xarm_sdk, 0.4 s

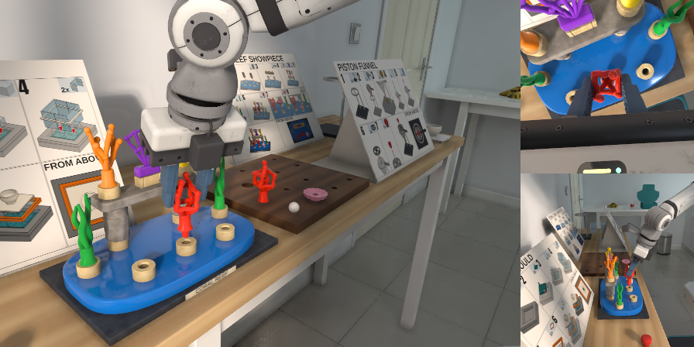R 525 203 966, 37 -12 -92, -30 -95 0, 34. Base. Camera 164 491 1161, 60 -73 -34, -77 -64 4
arm.set_servo_cartesian([524.7, 203.3, 966.3, 179.8, -22.6, -17.4])
arm.set_gripper_position(261)
base.move(0.0, 0.0, 0.0)

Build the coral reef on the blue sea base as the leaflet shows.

arm.set_servo_cartesian([523.9, 203.0, 961.5, 180.4, -22.5, -17.7])
arm.set_gripper_position(3)
base.move(-0.1, 0.0, 0.0)
